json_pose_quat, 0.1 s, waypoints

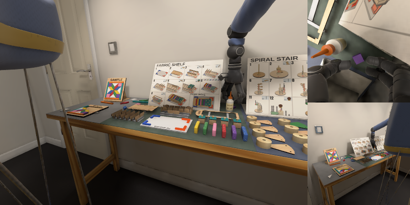R 520 -833 36, 2 -5 -100, 100 5 2, 36, tips 0 -30 158, 15 28 160, -15 29 160. Camera -227 -426 254, 96 4 -26, 2 -100 -5
{"arm": {"position": [0.520, -0.833, 0.036], "rotation": [0.022, 0.688, 0.725, -0.011], "gripper": 0.036, "thumb": [0.000, -0.030, 0.158], "index": [0.015, 0.028, 0.160], "middle": [-0.015, 0.029, 0.160]}}

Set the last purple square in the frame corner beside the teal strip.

{"arm": {"position": [0.519, -0.830, 0.022], "rotation": [0.020, 0.661, 0.750, -0.015], "gripper": 0.037, "thumb": [0.000, -0.030, 0.159]}}
